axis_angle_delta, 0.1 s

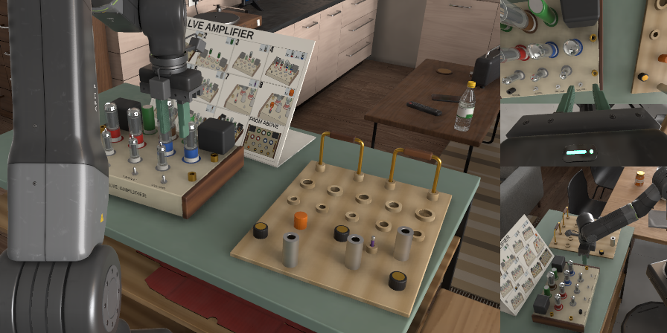R 164 488 165, 1 0 -100, 85 -52 1, 34. Base. Camera 233 -451 610, 7 87 -49, 100 -8 1

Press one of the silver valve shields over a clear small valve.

position: 3.5 -3.8 -0.9; rotation: -0.85 -0.51 -0.10 0.1; gripper: 4.4
base: 0.0 0.0 0.0
